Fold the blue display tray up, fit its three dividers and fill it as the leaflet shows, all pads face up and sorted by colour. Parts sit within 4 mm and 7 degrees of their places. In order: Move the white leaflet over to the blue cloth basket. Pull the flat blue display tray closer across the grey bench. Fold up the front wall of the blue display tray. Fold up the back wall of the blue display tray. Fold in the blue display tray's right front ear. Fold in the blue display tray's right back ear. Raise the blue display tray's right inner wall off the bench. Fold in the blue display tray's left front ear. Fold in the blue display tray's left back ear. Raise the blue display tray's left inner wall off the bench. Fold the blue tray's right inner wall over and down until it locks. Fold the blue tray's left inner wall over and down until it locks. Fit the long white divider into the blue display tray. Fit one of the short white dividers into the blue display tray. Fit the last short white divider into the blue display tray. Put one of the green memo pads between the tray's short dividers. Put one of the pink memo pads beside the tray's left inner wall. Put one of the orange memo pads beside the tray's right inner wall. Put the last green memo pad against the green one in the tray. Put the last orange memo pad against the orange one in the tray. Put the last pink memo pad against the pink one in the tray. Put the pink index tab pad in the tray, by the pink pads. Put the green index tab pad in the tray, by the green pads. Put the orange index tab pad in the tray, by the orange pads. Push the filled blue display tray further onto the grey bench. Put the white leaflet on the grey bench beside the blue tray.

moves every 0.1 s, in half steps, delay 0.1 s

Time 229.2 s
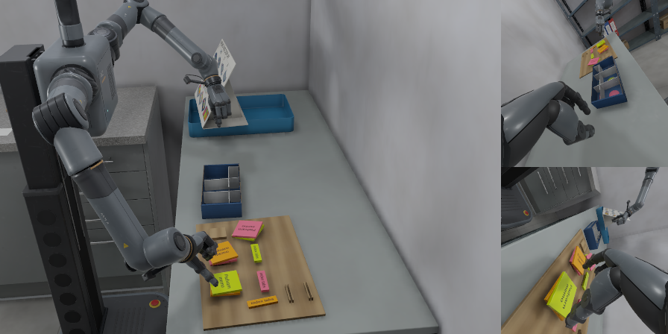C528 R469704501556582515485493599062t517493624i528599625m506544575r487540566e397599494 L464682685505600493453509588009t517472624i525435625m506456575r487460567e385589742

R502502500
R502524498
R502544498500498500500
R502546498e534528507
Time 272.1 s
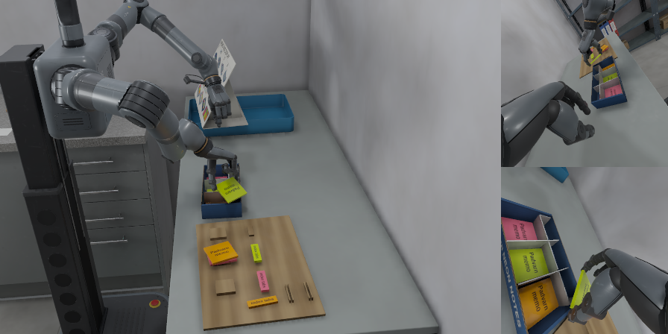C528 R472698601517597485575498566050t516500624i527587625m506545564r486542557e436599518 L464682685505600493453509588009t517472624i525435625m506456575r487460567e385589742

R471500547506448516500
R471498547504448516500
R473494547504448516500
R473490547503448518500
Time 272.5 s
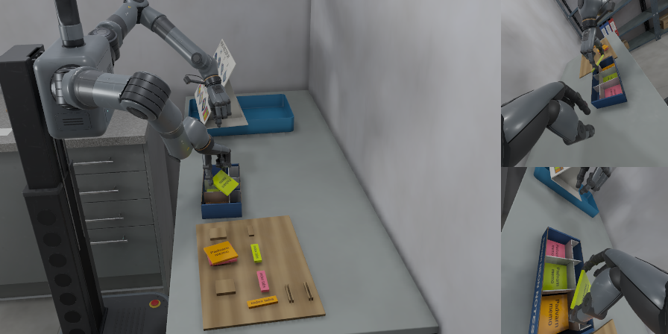C528 R466697611510599494543501590050t515500624i527587625m506545564r486542557e439594523 L464682685505600493453509588009t517472624i525435625m506456575r487460567e385589742

R475488547500450516500
R479490539500458512500
R485494526500472508500
R492496512500486506500
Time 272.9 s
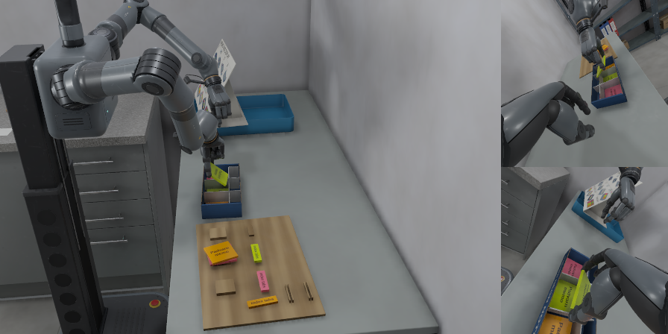C528 R460695620502600496510503599050t515500624i527587625m506545564r486542557e444584536 L465683686505600493453509588009t517472624i525435625m506456575r487460567e385589742

hold
R502500498500500500500
R500500500
R500502502
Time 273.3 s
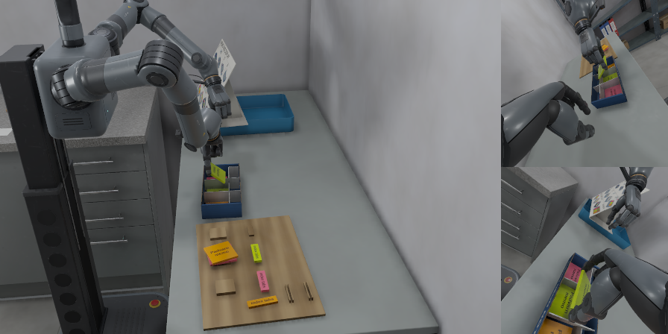C528 R460695621500600496506504600050t515500624i527587625m506545564r486542557e445583538 L464682685505600493453509588009t517472624i525435625m506456575r487460567e385589742

R500514502498500502500
R502526502496502504500
R502534502496502502500
R502536500
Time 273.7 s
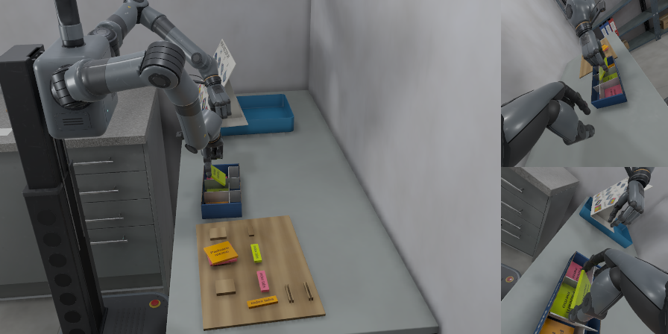C528 R460699622498600495506506600050t515500624i527587625m506545564r486542557e447587541 L464682685505600493453509588009t517472624i525435625m506456575r487460567e385589742

R500538498
R500536498
R500528500
R498520500
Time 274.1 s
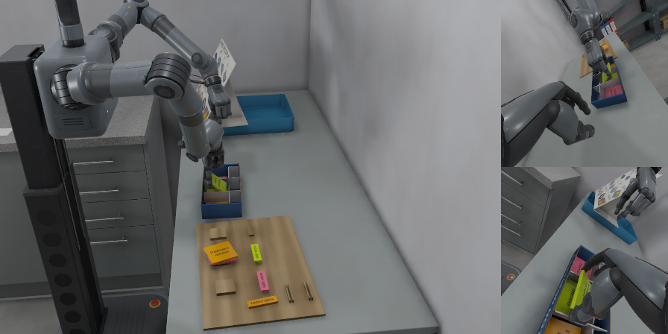C528 R460707622499600494506506600050t515500624i527587625m506545564r486542557e448594540 L465682685505600493453509588009t517472624i525435625m506456575r487460567e385589742

R500514500
R500510500
R500506500
hold
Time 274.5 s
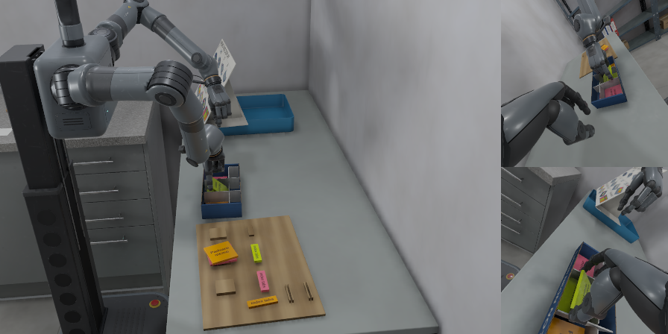C528 R460710622499600494506506600050t515500624i527587625m506545564r486542557e448597540 L465682685505600493453509588009t517472624i525435625m506456575r487460567e385589742

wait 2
Rt501507501i500493500
Rt500499500i500499500
Ri500501500
Rt500499500i500502500
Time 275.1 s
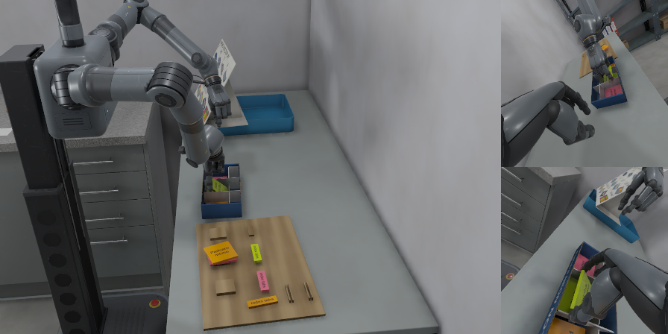C528 R460710622499600494506506600052t514499623i527587625m506545564r486542557e448597540 L465682685505600493453509588009t517472624i525435625m506456575r487460567e385589742

Rt500499500i500502500
Rt500498500i500503500
Rt501494500i501509500m500499504r500499503
Rt502496500m500500506r500499505
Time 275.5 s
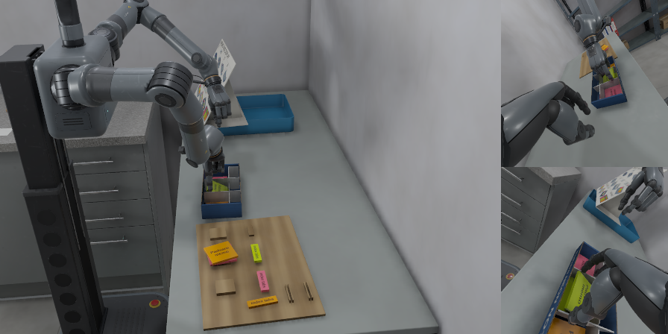C528 R460710622499600494506506600055t514497623i528590625m506545564r486542557e448597540 L464682685505600493453509588009t517472624i525435625m506456575r487460567e385589742

Rt502499500m500500506r500499505
Rt501502500m500500506r500499505
Rm500499505r500499505
Rt501501500m500499504
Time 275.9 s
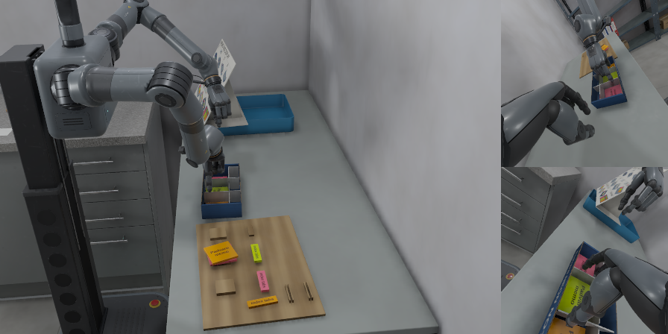C528 R460710622499600494506506600060t516495624i528598625m506544572r487541564e448597540 L465682685505600493453509588009t517472624i525435625m506456575r487460567e385589742

hold
hold
R500488500t500498500i500502500
R500476496500498500500
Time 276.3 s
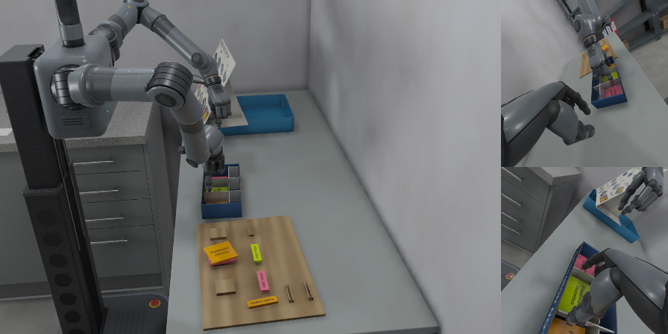C528 R460709622499600494506506600060t517495624i528598625m506543575r487540566e448596540 L465683685505600493453509588009t517472624i525435625m506456575r487460567e385589742

R501462480502488496500
R505456462502476492500
R508468438504462490500
R510484420506452488500
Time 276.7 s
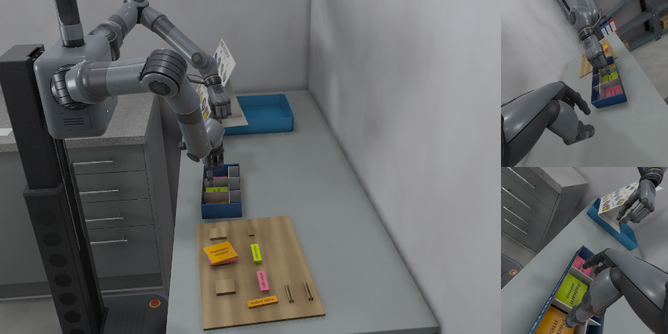C528 R461701614505600496489504599062t517493624i528600625m506543575r487540566e445587536 L464682685505600493453509588009t517472624i525435625m506456575r487460567e385589742

R511494412508448488500e472496451
R515498409510448488500e468512441
R513502408510448488500e466524439
R513502410512448490500e464534439
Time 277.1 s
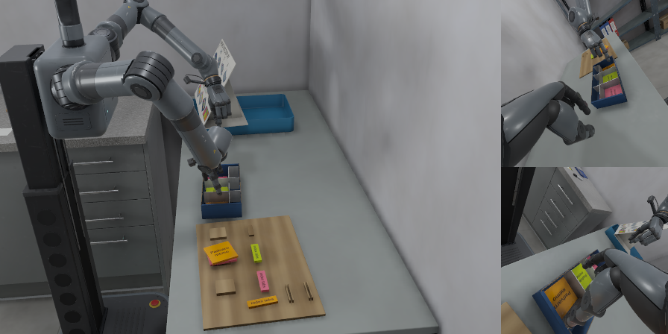C528 R464700595515599508452500588062t517493624i528600625m506543575r487540566e437588523 L465683685505600493453509588009t517472624i525435625m506456575r487460567e385589742

R513502410512448490500e462540441
R513502408512446490500e467540453
R515502405512446492500e473540465
R517504407514448496500e483532478
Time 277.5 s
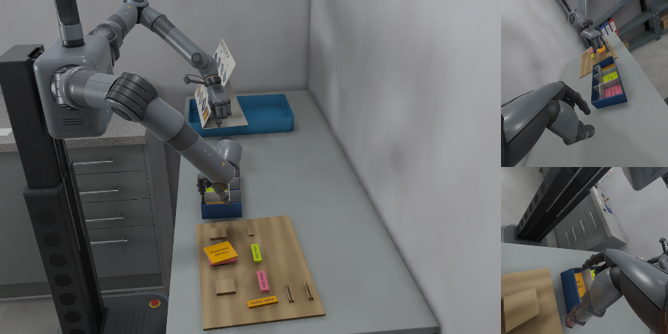C528 R467700575517596524421498562062t517493624i528600625m506543575r487540566e430597512 L464683685505600493453509588009t517472624i525435625m506456575r487460567e385589742

R517504407514448498500
R517502409516448498500
R517502409516448498500
R517504411516446500500
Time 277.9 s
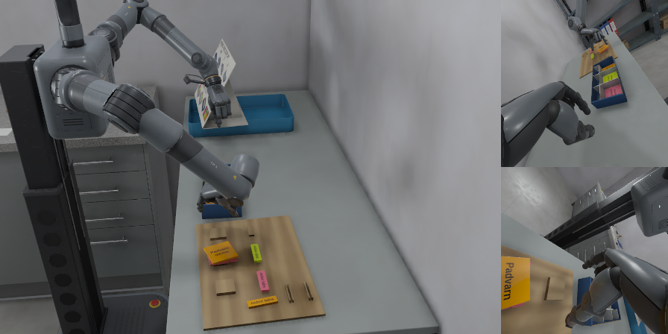C528 R470700556506591540404495526062t517493624i528600625m506543575r487540566e430602511 L465682685505600493453509588009t517472624i525435625m506456575r487460567e385589742

R519506411516446502500
R519512411514448502500
R519516413514448504500
R518518419514450506500
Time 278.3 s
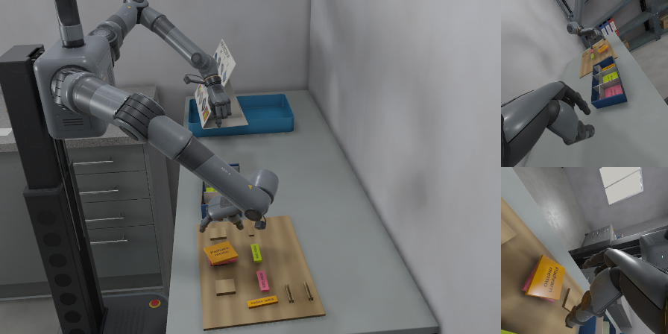C528 R474702536486585550401492486062t517493624i528600625m506543575r487540566e436610517 L465682685505600493453509588009t517472624i525435625m506456575r487460567e385589742

R512514438510460506500
R509510460506474504500
R503506480502486500500
hold
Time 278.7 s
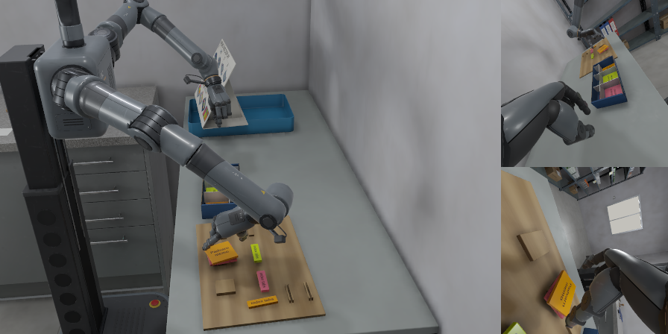C528 R475704527473581551407491465062t517493624i528600625m506543575r487540566e439618523 L465683685505600493453509588009t517472624i525435625m506456575r487460567e385589742

hold
hold
R500522500
R500544500
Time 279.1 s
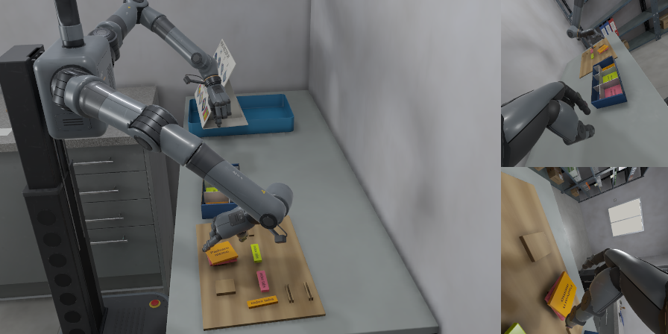C528 R475706527473582551407491465062t517493624i528600625m506543575r487540566e439620523 L464682685505600493453509588009t517472624i525435625m506456575r487460567e385589742

R500546500
R500538500500498500500
R500532500
R500526500500500500500
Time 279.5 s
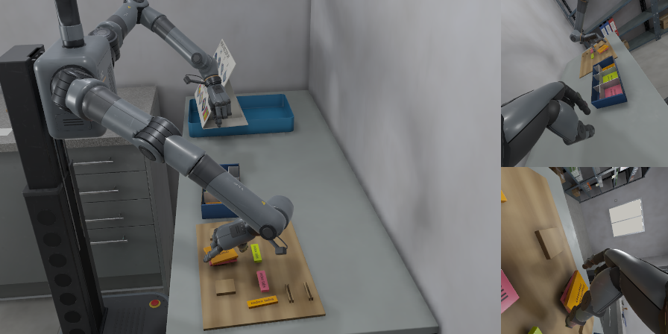C528 R475715527472582551407491464062t517493624i528600625m506543575r487540566e440629528 L465682685505600493453509588009t517472624i525435625m506456575r487460567e385589742

R500516500
hold
hold
hold
Rt500503500i500497500
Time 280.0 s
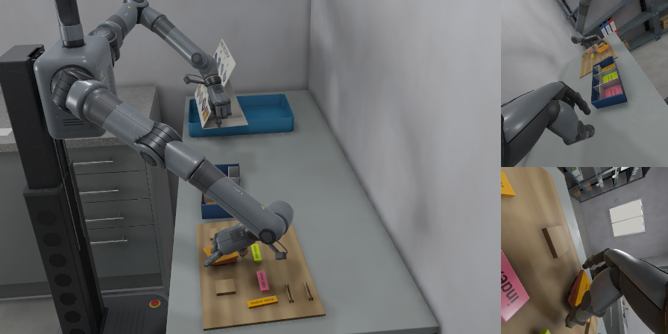C528 R475717527472582551407491464061t517494624i528599625m506543575r487540566e440633530 L465682685505600493453509588009t517472624i525435625m506456575r487460567e385589742

Rt500506500i499495500
Ri499495500
Rt500504500i500495500
Rt500505500i500495500
Rt500505500i500495500
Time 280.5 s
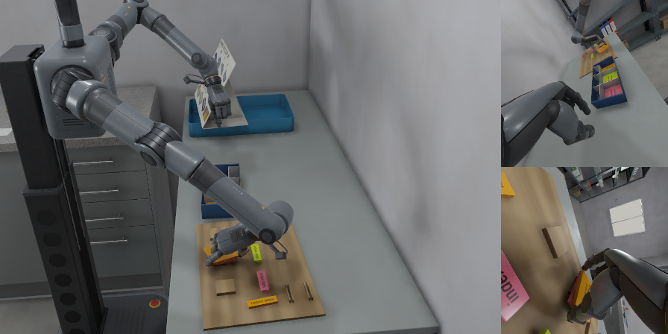C528 R475717527472582551407491464052t517500624i528592625m506543575r487540566e440632530 L465682685505600493453509588009t517472624i525435625m506456575r487460567e385589742

Rt500505500i500495500
Rt500502500i500497500
Rt500507501i499492501m500500498r500500499
Rt501513501i499488501m500500497r500500497
Rt501514500i499487500m500500497
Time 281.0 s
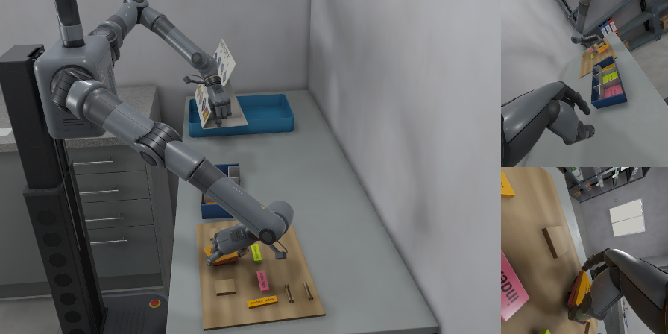C528 R475717527472582551407491464049t516502624i527590625m506544574r487540566e440632530 L465682685505600493453509588009t517472624i525435625m506456575r487460567e385589742

Rt501514500i499487500m500500497r500500497
Rm500500497r500500497
Rm500500497
Rm500500497r500500497
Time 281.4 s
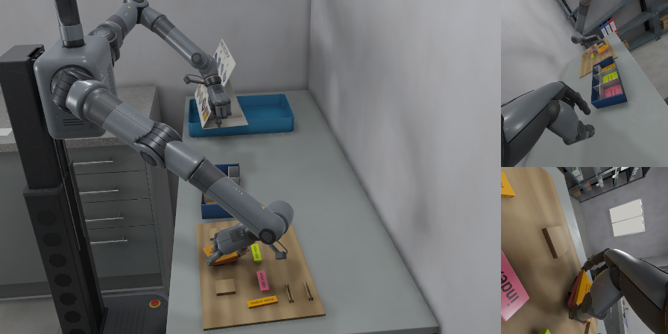C528 R475717527472582551407491464048t516503624i527589625m506544569r487540561e440632530 L465682685505600493453509588009t517472624i525435625m506456575r487460567e385589742

R498498500
R500486500t502513501m500500497r500501497
R500470502500502500500
R498448510496510498500e501424466
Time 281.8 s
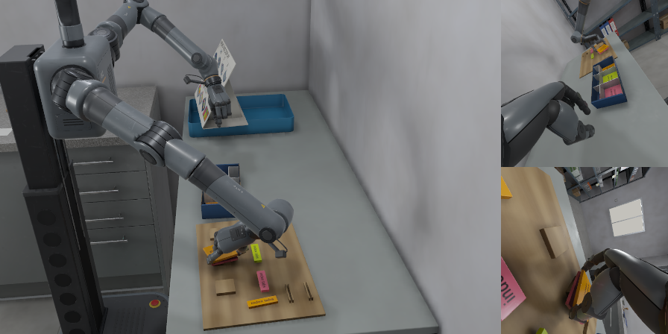C528 R475714527473582551407491465048t516503624i527589625m506544566r487541558e440628527 L465683685505600493453509588009t517472624i525435625m506456575r487460567e385589742

R493434524492520498500m500501498r500501498
R487440544486534496500
R484454561482546495500
R484464569480552497500
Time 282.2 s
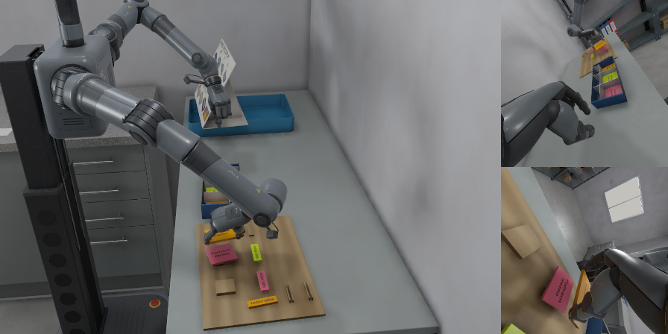C528 R473702536487588546401492489048t516503624i527589625m506545564r487542556e435609517 L465683685505600493453509588009t517472624i525435625m506456575r487460567e386589742

R484474571480554501500
R486484570482552503500
R486492570482552503500
R486496570480554505500
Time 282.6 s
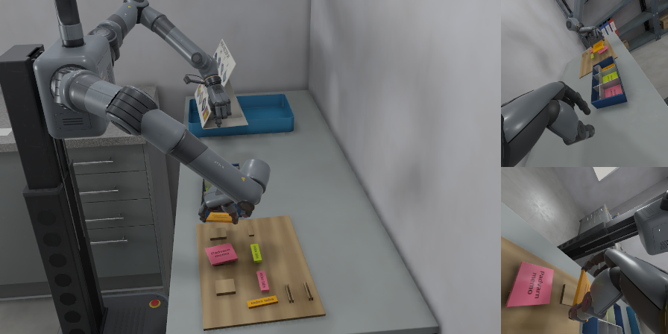C528 R471698551503594534405493529048t516503624i527589625m506545564r486542556e429601511 L465683685505600493453509588009t517472624i525435625m506456575r487460567e386589742

R486498568480554507500e492476496
R488498568482552509500t503513500r500501500e494480498
R488496570482552509500e492494494
R490494570484552510500e496500496
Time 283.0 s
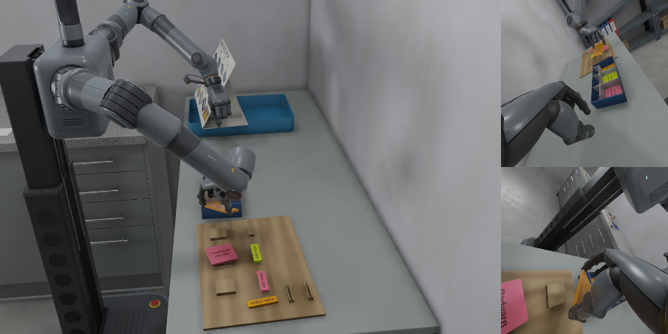C528 R468698565508598516424496565048t517503624i527589625m506545564r486543556e428597510 L464683685505600493453509588009t517472624i525435625m506456575r487460567e385589742

R490494566486552514500e504496504
R490494566486552514500
R490494568486552514500
R490492568490552516500
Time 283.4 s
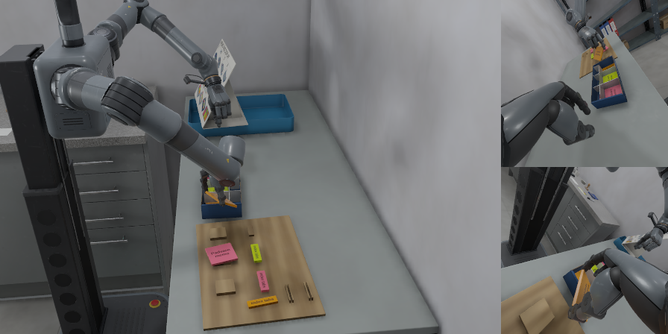C528 R466697580502600503455498589048t517503624i527589625m506545564r486543556e430595512 L465682685505600493453509588009t517472624i525435625m506456575r487460567e386589742

R490490568493552518500
R492490566493552518500
R492490562495550518500
R494490550496540514500
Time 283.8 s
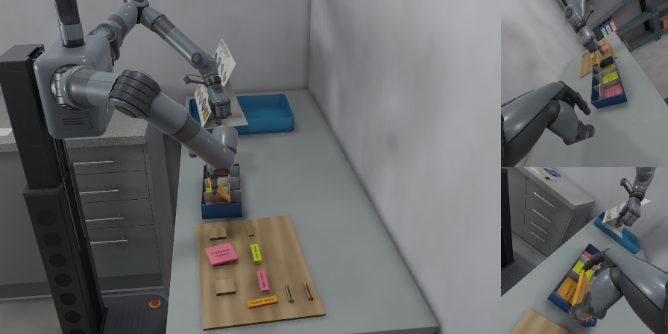C528 R464695594487599499493501600048t517503624i527589625m506545564r486543556e433593517 L465682685505600493453509588009t517472624i525435625m506456575r487460567e385589742

R495492534498528510500
R497496518500516506500
hold
hold
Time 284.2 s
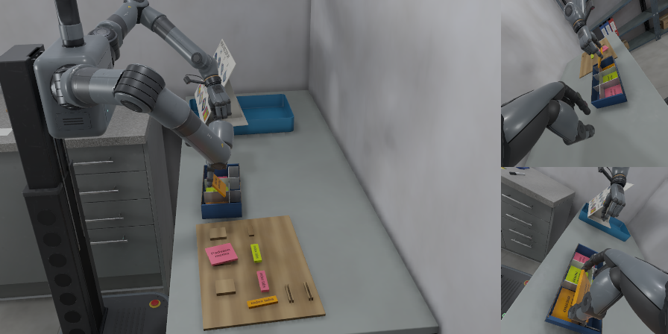C528 R463693599482598500507502600048t517503624i527589625m506545564r486543556e435591518 L465682685505600493453509588009t517472624i525435625m506456575r487460567e385589742

hold
R496512498500498496500
R492526496500498494500
R494534498
